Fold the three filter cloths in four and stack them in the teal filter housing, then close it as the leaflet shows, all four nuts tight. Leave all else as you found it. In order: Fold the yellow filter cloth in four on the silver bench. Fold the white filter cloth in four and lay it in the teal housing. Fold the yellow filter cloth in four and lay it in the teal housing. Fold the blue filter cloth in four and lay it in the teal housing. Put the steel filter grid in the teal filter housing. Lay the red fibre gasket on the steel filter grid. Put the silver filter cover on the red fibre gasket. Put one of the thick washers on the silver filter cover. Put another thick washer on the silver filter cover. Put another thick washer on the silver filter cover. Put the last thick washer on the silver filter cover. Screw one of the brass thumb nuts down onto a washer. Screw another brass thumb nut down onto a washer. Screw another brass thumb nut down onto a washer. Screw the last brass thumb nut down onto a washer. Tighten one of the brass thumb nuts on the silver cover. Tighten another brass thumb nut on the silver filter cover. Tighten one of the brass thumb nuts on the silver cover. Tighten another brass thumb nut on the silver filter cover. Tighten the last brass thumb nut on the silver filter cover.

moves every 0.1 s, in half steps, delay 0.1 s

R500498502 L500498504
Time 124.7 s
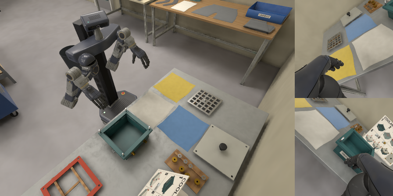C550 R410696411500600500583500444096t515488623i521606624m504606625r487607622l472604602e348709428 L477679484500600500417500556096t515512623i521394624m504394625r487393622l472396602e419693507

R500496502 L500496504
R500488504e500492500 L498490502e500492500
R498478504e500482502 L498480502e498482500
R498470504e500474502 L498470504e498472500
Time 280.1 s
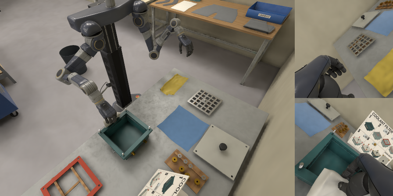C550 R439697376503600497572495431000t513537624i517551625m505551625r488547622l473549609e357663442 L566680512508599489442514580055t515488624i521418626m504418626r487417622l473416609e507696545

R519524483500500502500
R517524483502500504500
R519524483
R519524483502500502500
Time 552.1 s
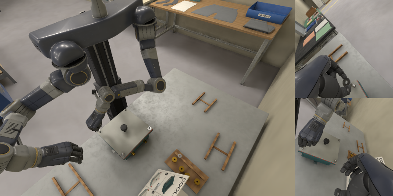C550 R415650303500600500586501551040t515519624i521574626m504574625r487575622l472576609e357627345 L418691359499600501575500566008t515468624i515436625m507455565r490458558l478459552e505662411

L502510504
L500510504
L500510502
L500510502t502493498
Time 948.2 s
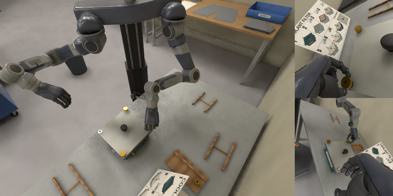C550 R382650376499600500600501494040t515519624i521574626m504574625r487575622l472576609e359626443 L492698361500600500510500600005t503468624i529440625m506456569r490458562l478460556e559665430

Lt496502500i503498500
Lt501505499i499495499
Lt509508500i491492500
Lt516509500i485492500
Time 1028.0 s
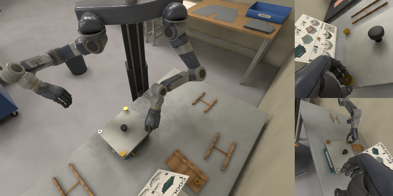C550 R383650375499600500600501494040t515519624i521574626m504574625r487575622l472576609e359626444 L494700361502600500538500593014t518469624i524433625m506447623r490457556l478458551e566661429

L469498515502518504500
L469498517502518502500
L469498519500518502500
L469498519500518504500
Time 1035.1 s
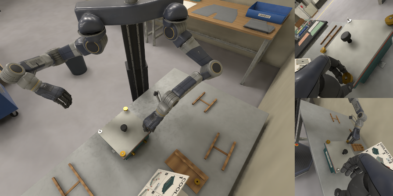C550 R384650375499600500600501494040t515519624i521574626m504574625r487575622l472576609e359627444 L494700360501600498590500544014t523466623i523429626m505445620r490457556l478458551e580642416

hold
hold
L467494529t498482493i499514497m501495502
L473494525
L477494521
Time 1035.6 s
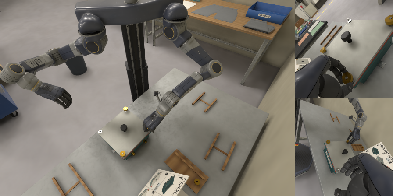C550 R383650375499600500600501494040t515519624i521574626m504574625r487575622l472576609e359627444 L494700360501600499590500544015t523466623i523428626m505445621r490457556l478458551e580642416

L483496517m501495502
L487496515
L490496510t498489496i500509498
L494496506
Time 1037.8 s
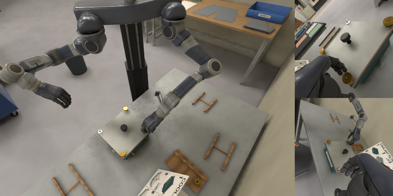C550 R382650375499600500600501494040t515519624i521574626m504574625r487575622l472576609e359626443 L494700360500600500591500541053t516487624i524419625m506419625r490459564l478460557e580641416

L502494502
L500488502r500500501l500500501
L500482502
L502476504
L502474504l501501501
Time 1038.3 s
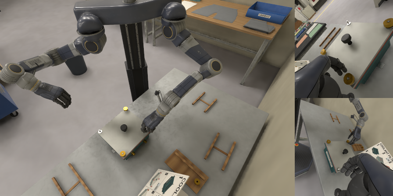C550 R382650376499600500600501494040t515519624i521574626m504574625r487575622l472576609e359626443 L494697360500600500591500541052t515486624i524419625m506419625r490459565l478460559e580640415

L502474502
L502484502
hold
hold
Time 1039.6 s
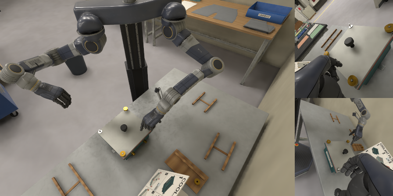C550 R382650376499600500600501494040t515519624i521574626m504574625r487575622l472576609e359626443 L494693360500600500591500541072t515512623i515394624m506456578r490459566l479461560e581638414

Lt500497501i500504501
L502500504500492500500t500489501i500512501
L502500504500484500500t500489501i500512501
L500498504500478500500t500488500i500509499
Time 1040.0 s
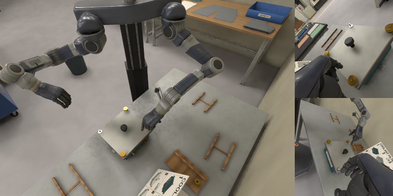C550 R382650375499600500600501494040t515519624i521574626m504574625r487575622l472576609e359626443 L494693360500600500590500543064t515508624i515402626m506457575r490459566l479461560e581638415

L500498504500470500500t500489500i500509500
L500500504498466500500t500488500i500511500
L500500504498464500500t500487500i500512500
L500500504500464500500t500489500i500509500
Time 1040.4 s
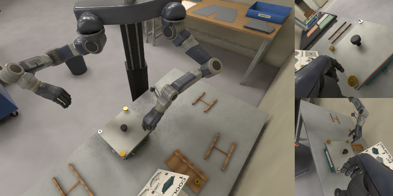C550 R382650376499600500600501494040t515519624i521574626m504574625r487575622l472576609e359626443 L494693361500600500579500561041t515492625i515416626m506457575r490459566l479461560e581642418

L500500504500466500500t500496500i500503500m500500499l500500499
L500500504500468500500t500501500i500502500l500499500e484524511
L500498504500470500500t500502500i500502500
L500500504498472500500t500496499i500507499m500500499r500500499l500500499
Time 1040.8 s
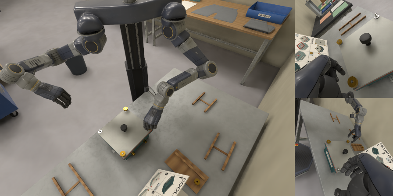C550 R382650376499600500600501494040t515519624i521574626m504574625r487575622l472576609e359626443 L494693361500600500560500580029t515484625i515424626m506457574r490459566l479461559e577648421

L500500504498474498500t500497500i500501500m500500501r500500501l500501500
L500500504500478498500m500500501r500500501
L500500504500480500500i500497500l500500501
L502502504500482500500
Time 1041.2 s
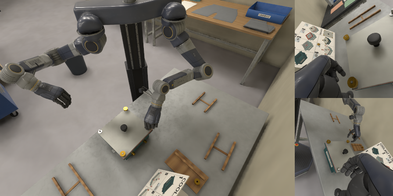C550 R382650376499600500600501494040t515519624i521574626m504574625r487575622l472576609e359626443 L493693361500600500544500590026t515482624i515426626m506457574r490460566l479461559e573653423

L502502504500484500500
L500502504500486500500t500499500
L500502504500488500500
L502502502500492500500
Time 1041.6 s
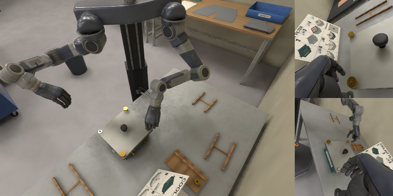C550 R382650375499600500600501494040t515519624i521574626m504574625r487575622l472576609e359626443 L493693361500600500532500595026t515482625i515425625m506457574r490459566l478461560e570656425

L502502502500494500500
L502502502
L500504504
L500508504
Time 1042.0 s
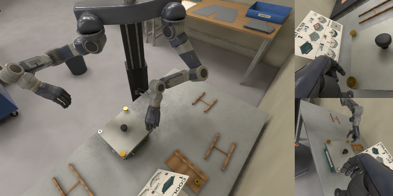C550 R382650376499600500600501494040t515519624i521574626m504574625r487575622l472576609e359626443 L493694361500600500527500596026t515481625i515425625m506457574r490459566l478461560e568658425

L502512502
L502514502e502500502
L502514502e502500502
L502512502e500500504
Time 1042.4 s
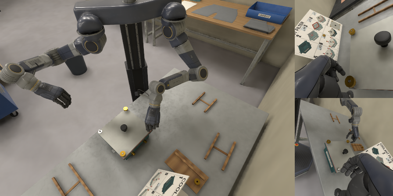C550 R382650376499600500600501494040t515519624i521574626m504574625r487575622l472576609e359626443 L493696362500600500527500596026t515481625i515425625m506457574r490459566l478461560e568658426

L502510504e500502504
L502508504e500502502
L502506502
hold
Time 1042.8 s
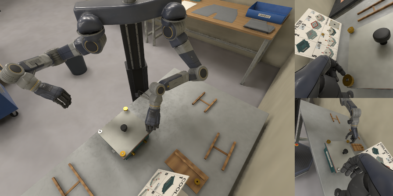C550 R382650376499600500600501494040t515519624i521574626m504574625r487575622l472576609e359627443 L493699362500600500527500596026t515481625i515425625m506457574r490459566l478461560e569658427

hold
hold
Lt500495500i500504500
hold
Lt500495500i500504500
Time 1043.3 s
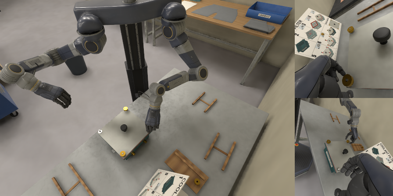C550 R382650376499600500600501494040t515519624i521574626m504574625r487575622l472576609e359626443 L493700362500600500527500596023t515479625i515427625m506457574r490459566l478461560e569658427

Lt500495500i500504500
Lt500496500i500504500
Lt500495500i500504500
Lt500495500i500504500
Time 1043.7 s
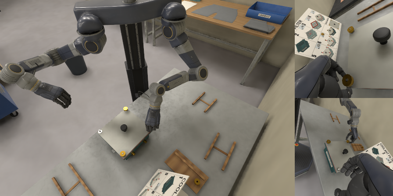C550 R382650376499600500600501494040t515519624i521574626m504574625r487575622l472576609e359626443 L493700362500600500527500596015t515474625i515431625m506457574r490459566l478461560e569658427

Lt500495500i499500500
Lt500496499i500505499
Lt501485495i502516495m500500497r500500497l501500498
Lt502475491i504526491l501500497
Lt503473489i505529489m500500497r500500497
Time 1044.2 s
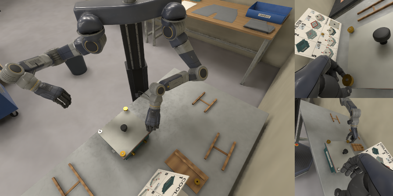C550 R382650376499600500600501494040t515519624i521574626m504574625r487575622l472576609e359626443 L493700362500600500527500596010t515470624i515433625m507457574r490459566l479461560e569658427

Lt505472488i506529488m500500497r500500497l501500497
Lt507470487i506531486m500500497r500500497
Lm500500497r500500497l501500498
Lm500500497r500500497l500500498
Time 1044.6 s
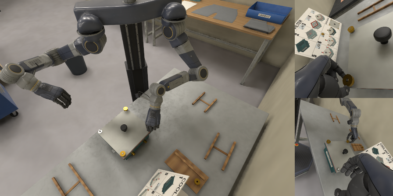C550 R382650375499600500600501494040t515519624i521574626m504574625r487575622l472576609e359626443 L494700361500600500527500596006t512467623i515436625m507456570r490460562l479461556e569658427

Lm500500497l500500498
Lm500500497r500499497l500500498
hold
Lt509471487m500499497l500499499
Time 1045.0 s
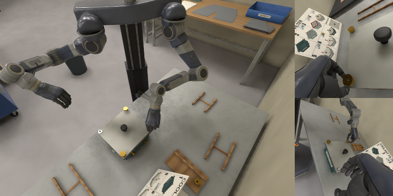C550 R382650375499600500600501494040t515519624i521574626m504574625r487575622l472576609e359626443 L494700361500600500527500596006t512466623i515436625m507456565r490459558l479461553e569658427

Lr499499498l500499499
hold
hold
L496498506500504500500r500498499l500499499
L494498506500508500500
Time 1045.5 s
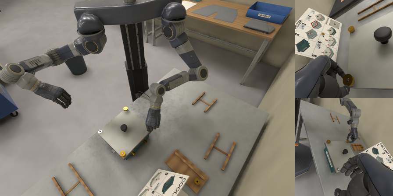C550 R382650375499600500600501494040t515519624i521574626m504574625r487575622l472576609e359626443 L494700361500600500527500596006t513466623i515436625m507455563r490458556l479460552e569658427

L494498506500510502500
L492498506500510502500
L492498506500510500500
L490498506500510500500
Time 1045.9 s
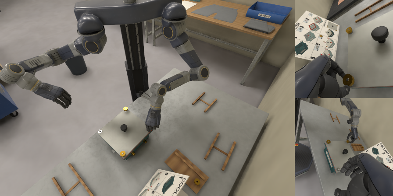C550 R383650375499600500600501494040t515519624i521574626m504574625r487575622l472576609e359626443 L494700361500600500533500594006t513467623i515436625m507455563r490457556l478459551e570657426

L488498508500510502500
L488498508500510502500
Lt509471487i506530487l500499500
L488498508500504502500
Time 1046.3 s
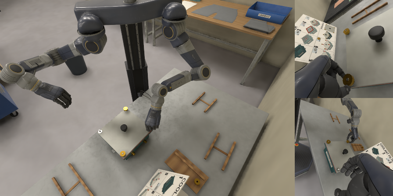C550 R383650375499600500600501494040t515519624i521574626m504574625r487575622l472576609e359626443 L494700361501600500539500592006t514467623i515436625m507455563r490457556l478459551e571656425

hold
hold
L486498509500506502500
L486498509500512502500
L486498511500514502500
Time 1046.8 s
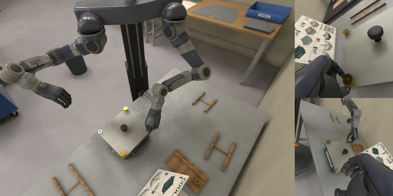C550 R383650375499600500600501494040t515519624i521574626m504574625r487575622l472576609e359627444 L494700361501600499540500591007t515467624i515436625m507455563r490457556l478458551e572655425

L484498511502512502500
L484498511502512502500
L482498511500514502500
L482498513500514504500
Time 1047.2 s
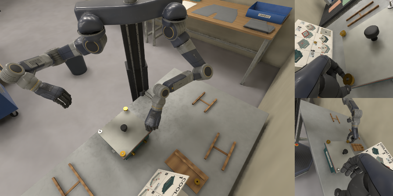C550 R383650375499600500600501494040t515519624i521574626m504574625r487575622l472576609e359627444 L494700361501600500548500588007t516467624i515436625m507455563r490457556l478458551e574653424

L482498513502514504500
L480498513502514502500
L479498515500514502500t504471487
hold
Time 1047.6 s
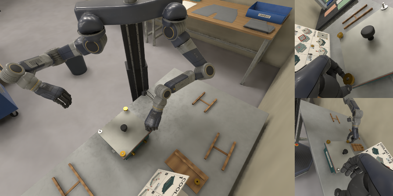C550 R383650375499600500600501494040t515519624i521574626m504574625r487575622l472576609e359627444 L494700361502600500555500584007t518467624i515436625m507455563r490457556l478458551e575651423

Le502494492
hold
hold
Lt503466484i507535483
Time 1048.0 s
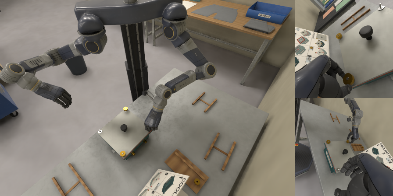C550 R383650375499600500600501494040t515519624i521574626m504574625r487575622l472576609e359627444 L494700361502600499557500582007t518467624i515436625m507455563r490457556l478458551e576650422

Lt504462480i508539479
Lt504461479i508539478
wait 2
L479498515502508504500
L477498517502512504500
L477498517502514504500
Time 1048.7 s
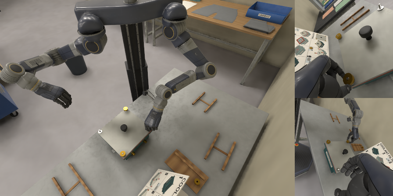C550 R383650375499600500600501494040t515519624i521574626m504574625r487575622l472576609e359627444 L494700361501600499558500581006t517466623i515436625m507455563r490457556l478458551e577650422

L477498517502514504500
L475498519502514502500
L475498521502514502500
L475498521502516504500
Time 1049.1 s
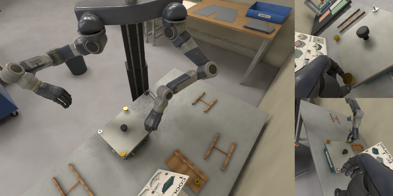C550 R383650375499600500600501494040t515519624i521574626m504574625r487575622l472576609e359627444 L494700361502600499563500577006t517466623i515436625m507455563r490457556l478458551e578648421

L475498521502514504500
L473498523502510504500
hold
hold
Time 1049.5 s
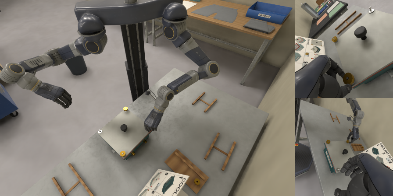C550 R383650375499600500600501494040t515519624i521574626m504574625r487575622l472576609e359627444 L494700360501600499567500574006t518466623i515436625m507455563r490457556l478458551e579646420

L473498523502510504500
L471498525502516504500
L471498527504516504500
L469498529504516504500
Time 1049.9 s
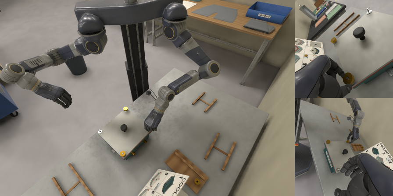C550 R383650375499600500600501494040t515519624i521574626m504574625r487575622l472576609e359627444 L494700360501600498570500571006t518466623i515435625m507455563r490457556l478458551e579645419

L469498529502518504500
L467498531502518504500
L467498533504516504500
L467498535504516504500
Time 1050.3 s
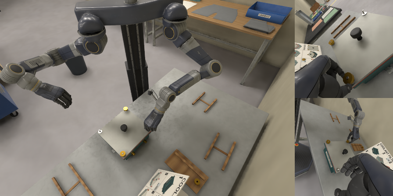C550 R383650375499600500600501494040t515519624i521574626m504574625r487575622l472576609e359627444 L494700360502600498575500566006t519466623i515435625m507455563r490457556l478458551e580643418

L465498535504514504500
hold
hold
L465498535504512504500
